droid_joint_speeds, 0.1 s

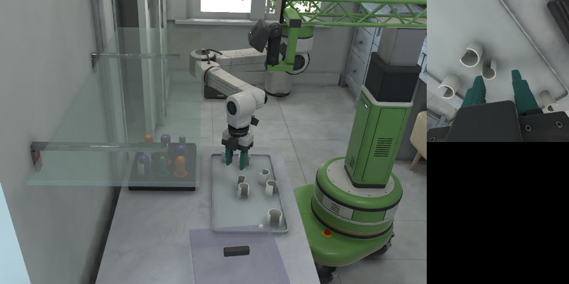R joints -9 90 -92 119 89 -88 69, 567 418 114, 0 0 -100, 86 -51 0, 42. Torso joints 287. Base. Camera 679 1599 929, -2 -85 -53, -100 1 3

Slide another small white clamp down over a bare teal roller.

[-0.08, -0.17, -0.20, 0.09, -0.26, 0.08, 0.01, 0.55, 0.000, 0.000, 0.000, 0.00]
